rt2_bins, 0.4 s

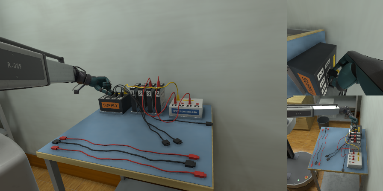R 820 195 106, 1 -80 -60, 100 3 -2, 3, tips 13 31 122, 15 65 123, 7 33 70, -8 29 64, -18 31 56. Base. Camera 1 -329 386, 88 35 -31, 34 -94 -9

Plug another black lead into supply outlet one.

0 127 128 127 128 132 127 255 128 128 128 128 128 128 128 128 128 128 128 128 128 128 128 128 128 128
